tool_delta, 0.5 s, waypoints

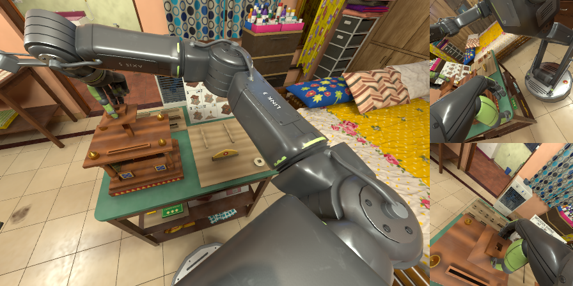R -298 267 383, 1 100 0, -27 0 96, 47, tips 15 15 124, 24 77 125, 6 77 126, -10 43 56, -22 41 51. L -433 311 45, 1 100 -2, -94 0 -35, 33, tips 15 -23 124, 24 -71 125, 6 -71 126, -10 -40 66, -21 -39 60. Base. Head -34 48. Camera 1349, 0 74 67, 100 0 0

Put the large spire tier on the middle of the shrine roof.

R499500540500500500485t501522496i499489498m500490498r500500500l500500500 L500500500500500500499t501499500i500501500m500500500r500500500l500500499 B500500500 E501500
